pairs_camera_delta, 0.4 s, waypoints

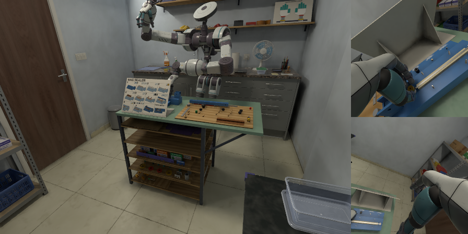R -247 -788 1526, 4 91 41, -63 34 -70, 119, tips 21 -14 152, 30 130 154, 6 130 155. L -50 -222 1660, 3 91 42, 50 -38 78, 19, tips 22 -38 154, 34 -78 155, 9 -78 155. Base. Camera 1395, -4 -91 -41

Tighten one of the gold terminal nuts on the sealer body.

R: position x=+0 y=+1 z=+0 thumb thumb_x=+0 thumb_y=+0 thumb_z=+0 | L: position x=+0 y=+2 z=+3 rotation rx=-1.8 ry=-22.8 rz=-11.7 grip=-1 thumb thumb_x=+0 thumb_y=+0 thumb_z=+0 index index_x=+0 index_y=+1 index_z=+0 | base forward=+0 left=+0 turn_left=+0.0
